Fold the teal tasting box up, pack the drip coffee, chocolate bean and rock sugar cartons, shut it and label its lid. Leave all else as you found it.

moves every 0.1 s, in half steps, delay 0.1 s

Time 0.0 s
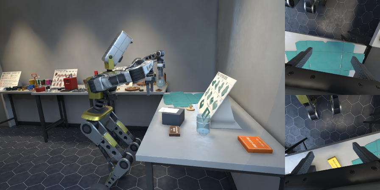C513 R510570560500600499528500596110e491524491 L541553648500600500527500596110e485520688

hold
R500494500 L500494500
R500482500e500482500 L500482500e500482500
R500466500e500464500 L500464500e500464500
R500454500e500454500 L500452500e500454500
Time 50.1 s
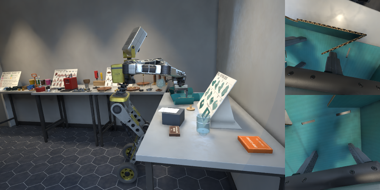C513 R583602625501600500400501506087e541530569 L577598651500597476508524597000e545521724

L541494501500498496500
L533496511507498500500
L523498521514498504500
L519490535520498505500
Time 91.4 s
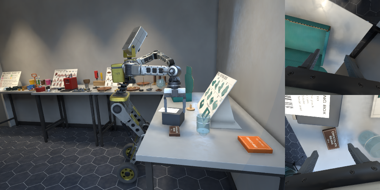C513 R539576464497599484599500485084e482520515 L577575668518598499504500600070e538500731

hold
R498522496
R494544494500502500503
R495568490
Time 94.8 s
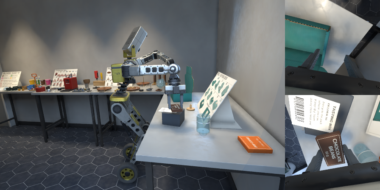C513 R543575478500598482600500503055e476521514 L577574668518598499504500600070e538500731

R531504607503468499500
R532504606503466499500
R532504606502466501500
R533504608502468501500
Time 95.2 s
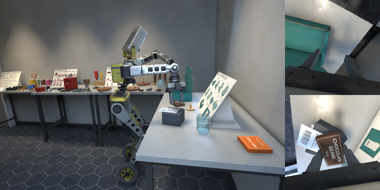C513 R549575501505598483596500528055e474522514 L577574668518598499504500600070e538500731

R531504607502468501500e528486503 Le500502500
R532504606502466501500e535482504
R533500604501468498500e541480506 Le499496497
R531502605500468500500
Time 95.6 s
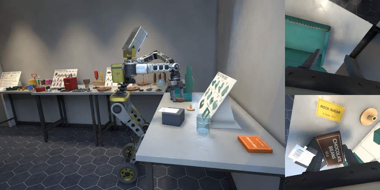C513 R556576524508598485586501551055e480519515 L577575668518598499504500600070e538500731

R531502605500468500500 L500500500
R532502606503468499500
R532502606503468499500
R532502606500466500500e568480527
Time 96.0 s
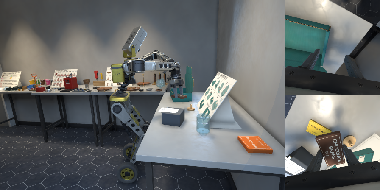C513 R563576548512598487571500570055e492516518 L577575668518598499504500600070e538500731

R531502605500466500500e571480533
R531502605502468501500e571480540
R531500605502468501500
R532500606501468498500
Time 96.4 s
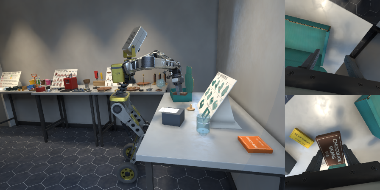C513 R569577571514599491551501586055e508511526 L577575668518598499504500600070e538500731

R532502606501468498500
R532502606500468500500e567490563
R531500605500468500500e562492568
R531500605501468498500e557500569
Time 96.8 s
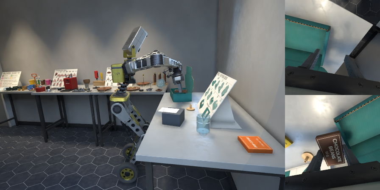C513 R576577595516599494529501596055e524509539 L577574668518598499504500600070e538500731

R529508599501468498500e551504570
R523526582500474500500e542512562
R516546559502482501500e531522549
R509570531503490499500
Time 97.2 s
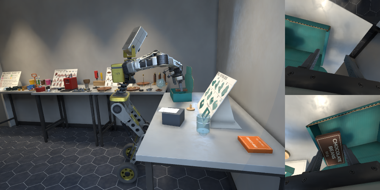C513 R581581615517599498508501600055e535510554 L577575668518598499504500600070e538500731

R504582512501496498500
R501570503
R500548500
R498536499
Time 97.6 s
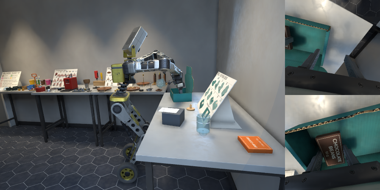C513 R582597618517599499505500600055e538519559 L577575668518598499504500600070e538500731

R498530499500500500513
R500516500
R501504498
hold
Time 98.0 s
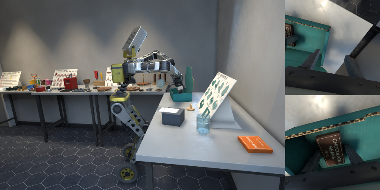C513 R582602618517599499505500600068e539522560 L577575668518598499504500600070e538500731

hold
hold
R500486500
R500466500
R500438500e495466492
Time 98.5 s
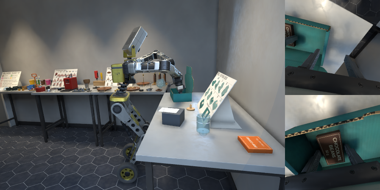C513 R582599617517599499505500600068e538522559 L577575668518598499504500600070e538500731

R498420499e492452490
R493418489
R486430473500500500503
R475454448
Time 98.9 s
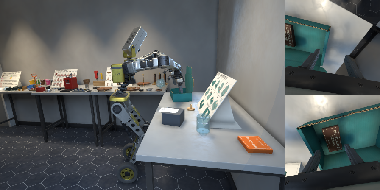C513 R581583616517598499505500600069e536513557 L577575668518598499504500600070e538500731

R463478429500498500503
R457490416
R453496411499498502503e437494427
R451498410
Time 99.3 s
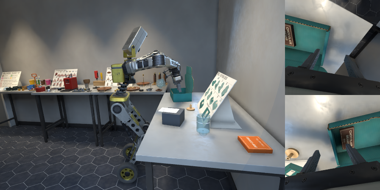C513 R573578599518598500504500600077e527511542 L577575668518598499504500600070e538500731

R451498410499498502503
R452498408
R454498409
R454498409500498500500
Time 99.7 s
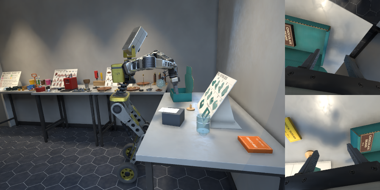C513 R563577579517598500502500600080e510512527 L577575668518598499504500600070e538500731

R454498409
R452498408
R453498411499498502500
R455498415
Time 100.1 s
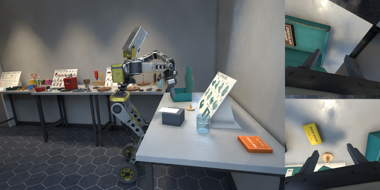C513 R553577559518598500501500600080e488518517 L577575668518598499504500600070e538500731

R458498421
R469498439
R480500460
R491500480
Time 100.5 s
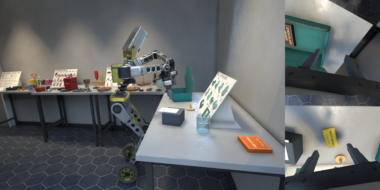C513 R545576544517598500500500600080e470523514 L577574668518598499504500600070e538500731

hold
R500500500
hold
R500504500500500500503
R503520502
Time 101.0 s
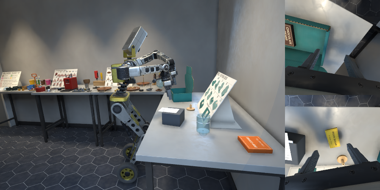C513 R544577542517599500500500600080e468524514 L577575668518598499504500600070e538500731

R505542503
R510568503
R512582503
R510574503
